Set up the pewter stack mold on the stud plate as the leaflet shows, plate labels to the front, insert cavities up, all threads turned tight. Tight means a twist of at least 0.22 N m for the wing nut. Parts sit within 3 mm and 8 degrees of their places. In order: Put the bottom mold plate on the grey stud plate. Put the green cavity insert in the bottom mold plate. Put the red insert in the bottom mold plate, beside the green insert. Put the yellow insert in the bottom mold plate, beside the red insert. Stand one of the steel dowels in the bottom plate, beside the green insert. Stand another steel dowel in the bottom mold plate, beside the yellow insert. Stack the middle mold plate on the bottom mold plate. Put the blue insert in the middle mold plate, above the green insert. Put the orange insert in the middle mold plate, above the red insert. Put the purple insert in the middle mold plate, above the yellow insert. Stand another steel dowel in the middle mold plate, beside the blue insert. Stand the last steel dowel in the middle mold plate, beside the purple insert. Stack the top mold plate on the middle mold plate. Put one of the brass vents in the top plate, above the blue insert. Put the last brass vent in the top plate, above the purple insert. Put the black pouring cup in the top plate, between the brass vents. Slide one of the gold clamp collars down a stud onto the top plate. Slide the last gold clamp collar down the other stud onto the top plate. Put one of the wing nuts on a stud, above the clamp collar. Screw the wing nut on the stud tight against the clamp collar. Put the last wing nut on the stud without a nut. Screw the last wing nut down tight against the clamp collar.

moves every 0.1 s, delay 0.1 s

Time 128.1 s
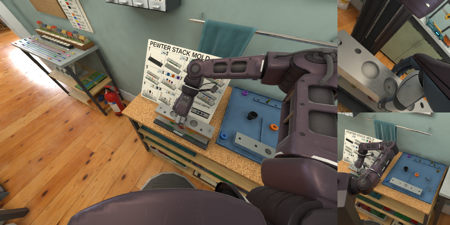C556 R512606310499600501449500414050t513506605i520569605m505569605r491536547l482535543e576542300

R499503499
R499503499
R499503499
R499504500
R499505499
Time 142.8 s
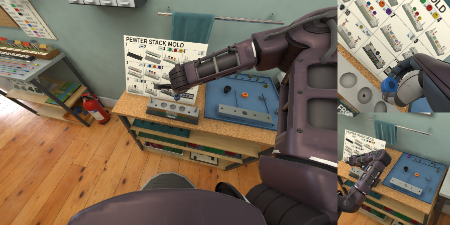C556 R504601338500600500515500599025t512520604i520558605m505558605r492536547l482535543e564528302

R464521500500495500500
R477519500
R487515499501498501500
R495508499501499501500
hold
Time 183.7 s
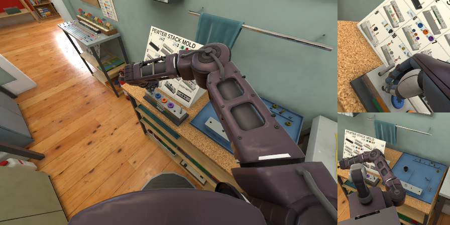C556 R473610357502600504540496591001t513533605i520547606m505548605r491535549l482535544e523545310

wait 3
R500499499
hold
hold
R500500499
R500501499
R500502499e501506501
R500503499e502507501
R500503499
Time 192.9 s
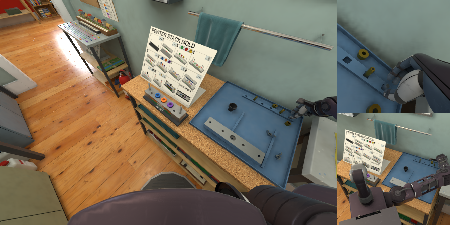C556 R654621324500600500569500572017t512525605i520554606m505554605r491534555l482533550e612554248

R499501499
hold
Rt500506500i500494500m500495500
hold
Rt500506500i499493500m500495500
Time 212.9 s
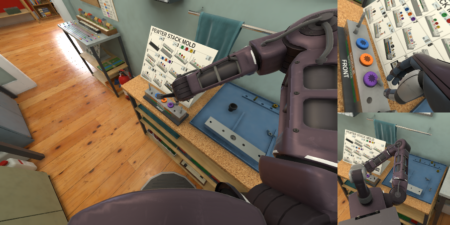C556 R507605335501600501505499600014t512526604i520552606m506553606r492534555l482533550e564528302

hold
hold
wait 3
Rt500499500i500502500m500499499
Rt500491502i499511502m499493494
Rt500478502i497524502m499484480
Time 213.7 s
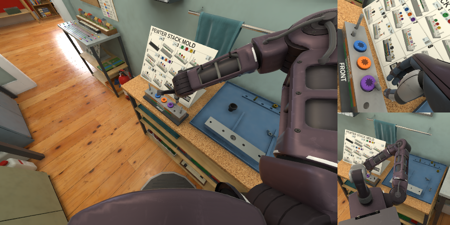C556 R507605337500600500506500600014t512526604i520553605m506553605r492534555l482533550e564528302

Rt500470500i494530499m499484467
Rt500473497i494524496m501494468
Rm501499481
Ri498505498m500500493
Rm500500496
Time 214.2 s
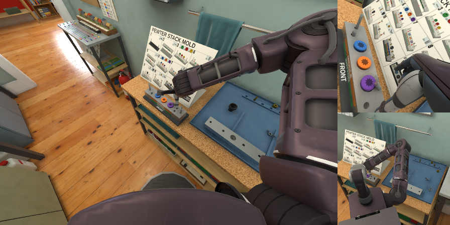C556 R507605337500600500506500600057t512492604i514587605m505537567r492534555l482533550e564528302

Rt501499500
hold
R499500499500499499500t500511501i499490501
R497500499500499496500t500512501i500488501
R495500499500499494500t500512501i500490500
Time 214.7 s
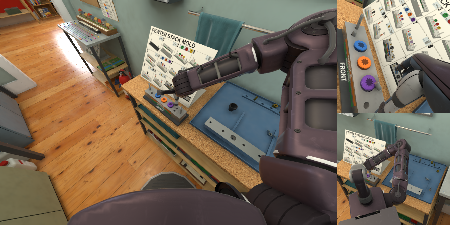C556 R507605337500600500505500600056t513491604i513584605m505537563r492534555l482533550e564528302

R493500500500500492500
R494500500500500492500t500504499i500494499
R494500500500499491500t500503498i500490499
R494500499500499491500t500507499i500489500e479493503
R493500499500499491500t500509500i500488500e476491502
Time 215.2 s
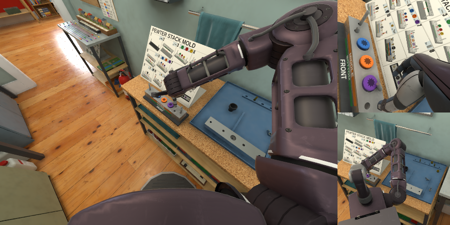C556 R505605337513599500504500600035t513505605i513568605m505537563r492534555l482533550e556526304

R493500499500500492500t500511500i500489500e477490501
R494500500500500494500t500511500i500495500e480491500
R496500500500500496500t500510500i500496500e485494500
R498500500500500497500t500501499i500495499m500500499e492497500
Rt500501500i500498500e497499500
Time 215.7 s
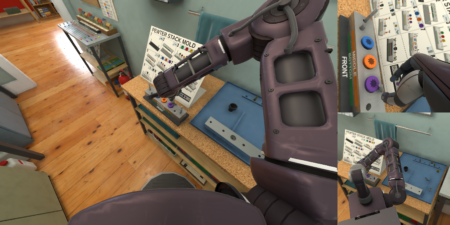C556 R503605337525597499503500600013t513520605i513556605m505537563r492534555l482533550e546522305

Rt500502499i500498499
Rt500508499i501495499m500500498r500500498l500500499
Rt500502500i500501500m500500501r500500501l501500500
Rt500502500i500498500m500500501r499500500
Ri499503501r500500501l500500501
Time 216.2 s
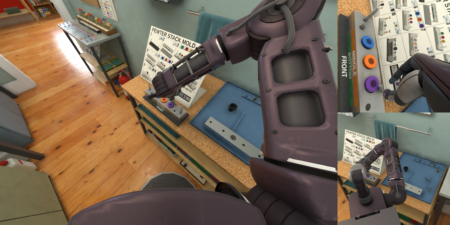C556 R503605337526596499503500600006t513525604i513551605m505537562r492534555l482533550e545522305

Rt500502500i500498500
Rt500500501i500502501
Ri500502500
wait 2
R498504499500498500500
R498509500500496501500
R499512500
R500512500500498500500
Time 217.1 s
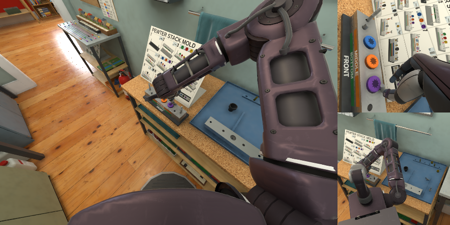C556 R502607337526597500501500600008t513525605i513553605m505537562r492534555l482533550e545524305

R500510499
R500507500
hold
R500501499
hold
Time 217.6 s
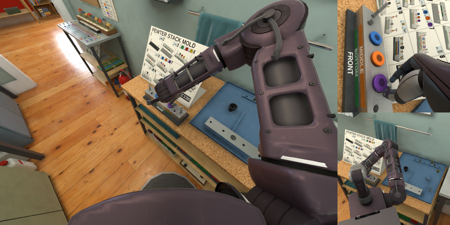C556 R503612338526597500499500600008t513525605i513553605m505537562r492534555l482533550e545527307

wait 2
Rt500507499i500496500
hold
Rt500506500i500496500
Rt500504500i501496500
Rt500502499i500497499
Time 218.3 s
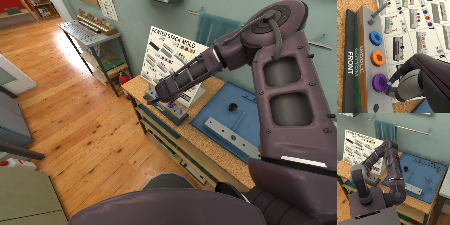C556 R503612338526597500499500600001t513530604i513551605m505537562r492534555l482533550e545527307

Rt501504498i501495498m500500498r500500498l500500498
Rt501506498i501493498m500500497l501500498
Rr500500497l501500498
Rm500500497l501500498
Rt500507498r500500498
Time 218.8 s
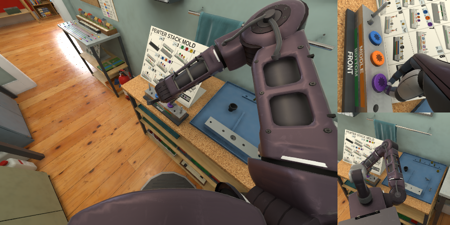C556 R503612338526597500499500600000t513531604i513549605m505537560r492534553l482533548e545527307

Rm500500497r500500498l500501498
R499499499
R499497499r500501498
R499495499
R499492499
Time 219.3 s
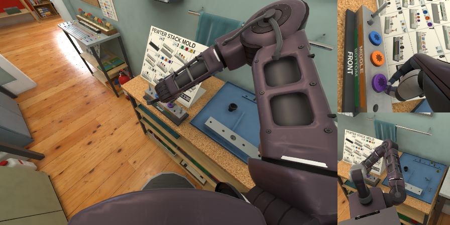C556 R503611337526597500499500600000t512531604i513549605m505537556r492534550l482534546e545527306

R499490499
R499489499
R499490500e500490496
R499494499e500492497
R499497499
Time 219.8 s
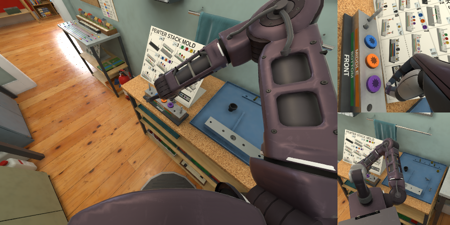C556 R503607338526597500499500600000t512531604i513549605m505537556r492535550l482534546e546523305

hold
hold
hold
R506492498501501503500
R514485497502502507500
R524482496503503512500t502506498m500500499l500501499
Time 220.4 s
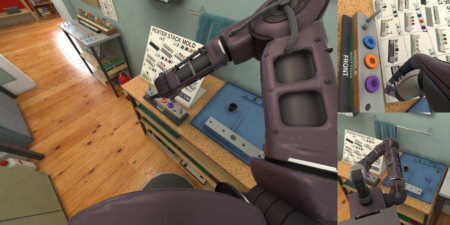C556 R504605337525597501499500600000t512531604i513549605m505537556r492535550l482534546e548522304

R531484495504504516500
R535492493505504518500
R535499493505505518500e567526476
R535506493504505518500e570541471
R536509494504505518500e567549463
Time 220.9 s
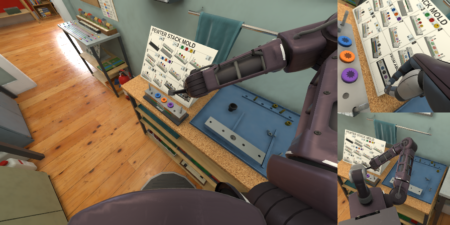C556 R518599335497600507507493599000t514531604i513549605m505537555r492535550l482535545e576525295

R536512493504505519500e557547456
R536513493503505519500
R536515494503505519500
R536516494503505519500
R536518494502504519500
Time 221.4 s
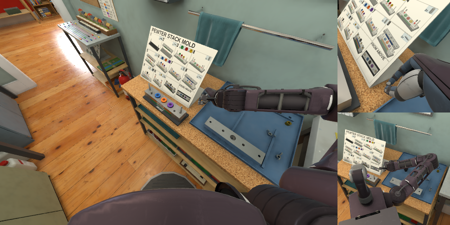C556 R536605333466593515519491598000t514531604i513549605m505537555r492535550l482535545e603546272

R535520495502504518500
R531523495502504517500
R526525495501503514500
R518523497500502510500
R510518498500501505500
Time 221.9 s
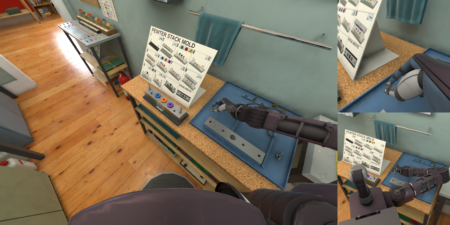C556 R552616330440577521528495596000t514531604i513549605m505537555r492535550l482535545e611556252

R504511499500501502500
hold
hold
hold
Rt500506499i501493498
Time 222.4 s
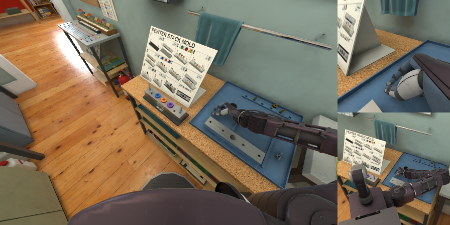C556 R555621330437574522529496596000t514531604i513549605m505537555r492535550l482535545e611558251

hold
R498501500502499500500
R498503500504499500500
R499504500
R499503500
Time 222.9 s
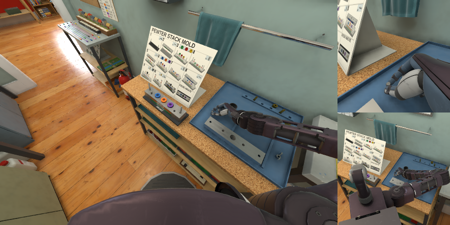C556 R555622330436573524528493596000t513531605i513548605m505537555r492535550l482535545e611558251

R499502500
R499502500
hold
hold
hold
Rt500504499i500497499
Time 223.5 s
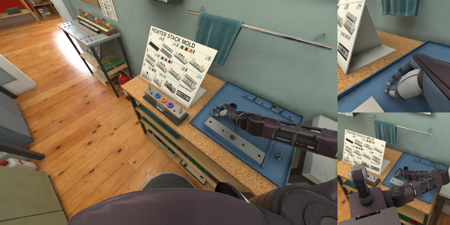C556 R555623330436573524528493596000t513531605i513548605m505537555r492535550l482535545e611559252

Rt499500500i500499500
Rt500498500i500502500
Rt500496500i500504500
Rt500492499i499507499m500500502r500500502l500500501
Rt500494500i499505500l500499503
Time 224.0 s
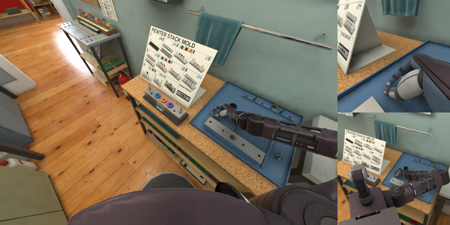C556 R555623330436573524528493596004t513528605i513551606m505537555r492535550l482535545e611559252

Rt500497500
Rm500500502r500500502
Rl500500501
Rm500500502l500500501
Rm500500502r499500502l500500501
Rl500500501
Rm500500502
R499498500r500500501
R499491499m500500502
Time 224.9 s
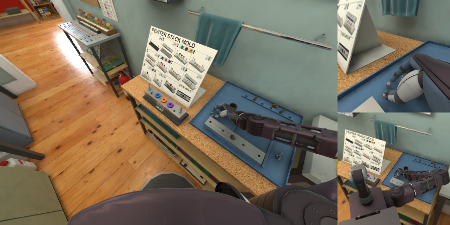C556 R555623330436573524528493596010t513523605i512556606m506537560r491535554l482534549e611559252

R499484499r500499501
R499483500499501498500
R499488501497502495500
R498493501494502490500
R497496500492503486500
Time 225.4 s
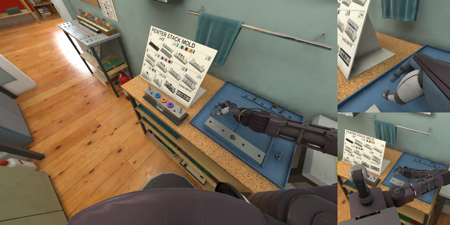C556 R555617330439576524530494595010t513523605i512556606m506537562r491534555l482534549e612557250

R497497499491504484500
R498497499491504483500
R497497499491504482500
R497497500491505482500
R497497500491505482500e487489531
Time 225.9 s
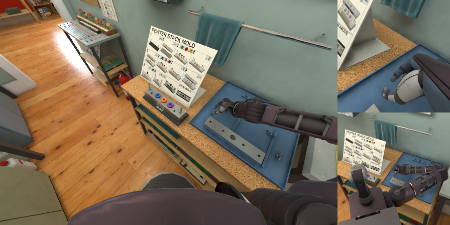C556 R555616329463592514535500594010t513523605i512556606m506537562r491534555l482534549e610554258

R497497500492505482500
R497497500493505483500
R497498500494504485500
R498498500496503489500
R498499500497502493500
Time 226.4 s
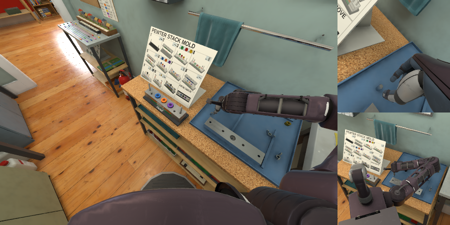C556 R555616329493600503543501590010t513523605i512556606m506537562r491534555l482534549e603550273

R499499500499501496500
hold
R499500499
hold
hold
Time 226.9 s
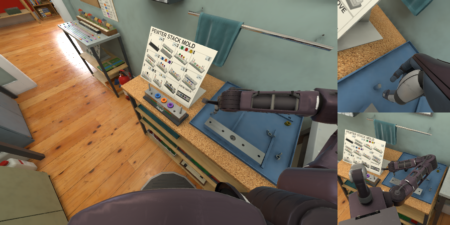C556 R555616329500600501545499589010t513523605i512556606m506537562r491534555l482534549e601549276

hold
R499498500
R499496500
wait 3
Rt500499500i500501500m500500501
Rt499492501i500510502m499501510
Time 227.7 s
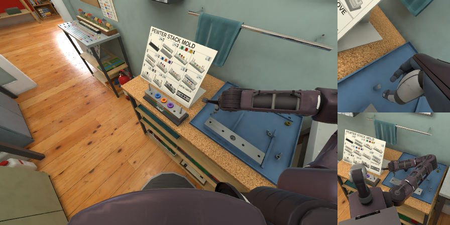C556 R555615329500600500545500590010t513523605i512556606m506537562r491534555l482534549e601548276

Rt499480501i502521501m498510527
Rt500472499i505526499m497536539
Rt501475497i505522497m498548531
Ri505513497m502538513
Rt500493498m503522501
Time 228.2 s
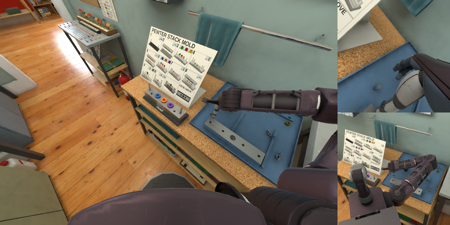C556 R555615329500600501545500590074t513494604i517586605m503576606r491534555l482534549e601548276

hold
Ri501501500
Rt500499500
R499498499499499500500t500517501i500484501m500487500l501499501
R499496499499497500500i500485501
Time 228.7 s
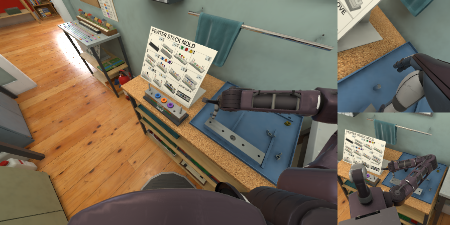C556 R555615329500600500544500590081t512490603i520589604m505589605r491534555l482534549e601548276

R500495500500494500500t500514501i500488500m500488500
R500496500500490500500t500513500i500489500m500488500e506496490
R500499500500489500500t500514500i500488500m500488500
R499503500500489500500t500514500i500488500m500488500
R499507500500492500500t500511500i500488500m500488500
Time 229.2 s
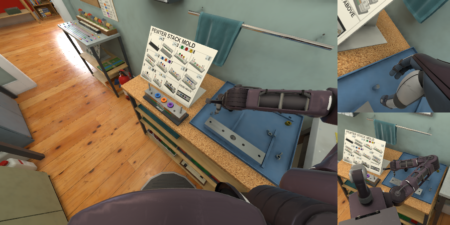C556 R555613329500600500531500595037t512516605i520564605m505567605r491533556l482533550e603547273

R500510500500494500500t500503500i500495500m500489500
R500509500t500503500i500495500m500495500
Rt500501500i500498500m500500499
Rt501506498i500496499m500499499r500501498l500500499
Rt500502499i500498499m500499500r501500500l500501500
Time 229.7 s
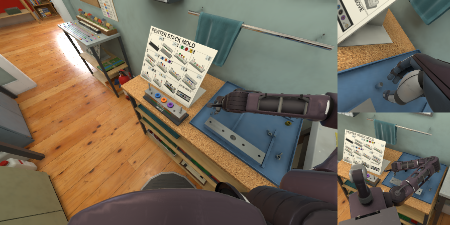C556 R555617329500600500524500597020t513523605i520555605m505556605r491534556l482533550e604549272

Rt500504499i500497499m500496500r500500498l500500499
R498501500t500503500r500500497l500500498
R495506502t500504499i500498500
R492512504t500497501i500502501m500501501r500500502l500500501
R493514503r500500502
R497512501
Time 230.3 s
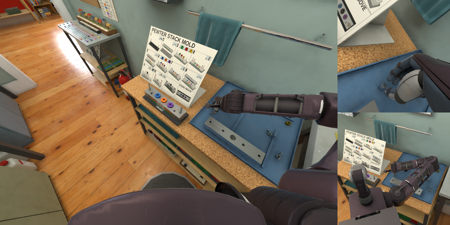C556 R554619330500600500524501597011t513529603i520552605m505553605r492534553l482533548e602549274

Rr500500501
R499502499t500499500
hold
Rt500505500i500495500m500495500
Rt500505500
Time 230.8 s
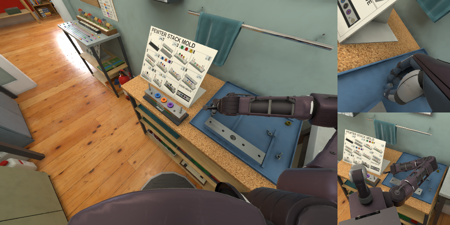C556 R553623330500600500524500597017t513525604i520554605m505554605r492534555l482533550e601551276

Ri500494500m500494500
Rt500504500i500494500m500494500
Rt500504500i500494500m500494500
Rt499500500i500495500m500498500
Rt500505498i499498499m500498498
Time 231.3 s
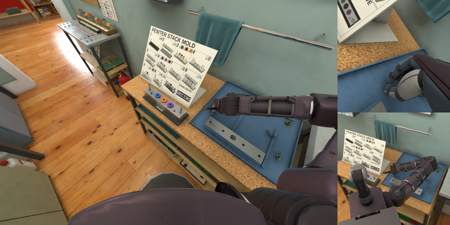C556 R553623330500600500524500597004t513530605i520546606m506546606r492534555l482533550e601551276

Rt501509497i499498498m499497497r500500498l501500498
hold
Rt501505498i500499498m500498499r500500497
Rl500500498
Rt500503499i499497499r500500498
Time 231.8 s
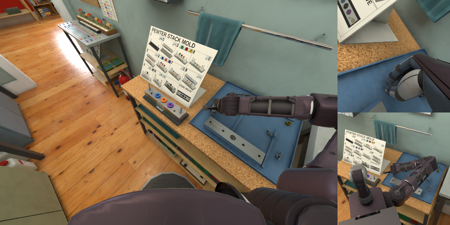C556 R553623330500600500524500597002t513531604i520546605m505546605r492534553l482533548e601551276

Rr500501498
R500498500
R499490500t500504499l500501499
R497480499t500505499r500501499
R491469499501499500500e500485498
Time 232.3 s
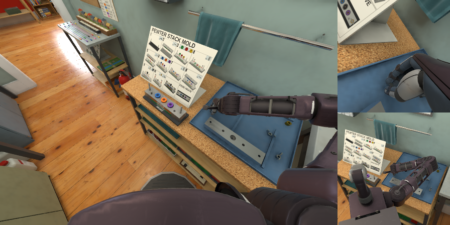C556 R553621330500600500524500597003t513531604i520546605m505546605r492534551l482533546e602550275

R483463499501498500500m500497499
R470464498501497499500l500500499
R459468497501496499500r500500499
R453470497501495500500t499507498i499496499m500496499e472474528
R452472497501495500500e467461527
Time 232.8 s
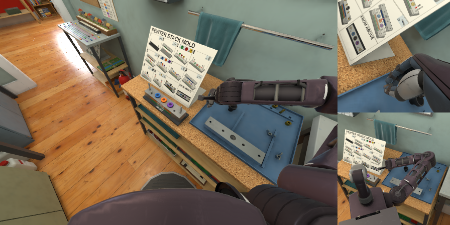C556 R542604330500600501521498598002t513531604i520546605m505546605r492535550l482534545e597542280

R452474497501495500500m499496498e458453525
R451477497501495500500r500501499l500501499e456458521
R450484497501495500500e452465520
R452494496501495500500e453476519
R461509497501496500500e460493519
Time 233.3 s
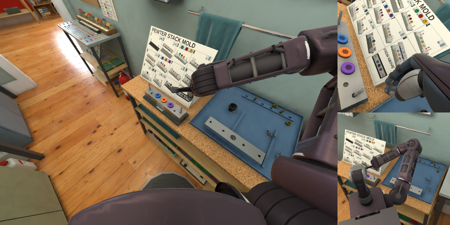C556 R518593329500600503512497599002t513531604i520546606m505546605r492536548l482535544e576522293

R471522498500497500500e470510519
R483531498500498500500e480520518
R490534499e486524516
R495529499e492522512
R498520499e496515507
